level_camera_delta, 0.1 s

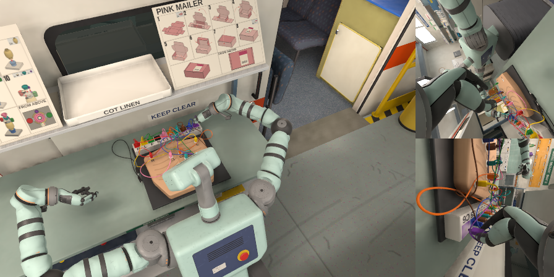R -77 1007 976, -52 71 47, -71 -6 -70, 1, tips 13 31 104, 13 51 105, 6 38 53. L -451 898 506, 41 51 75, -88 0 48, 16, tips 13 -19 104, 13 -60 106, 5 -36 62. Base. Camera 1096, -1 76 65, 100 2 0

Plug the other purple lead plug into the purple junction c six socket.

R500505500499500499499t501513495i502486495 L500500500500500500499t500500500i500500500m500500500 B500500500
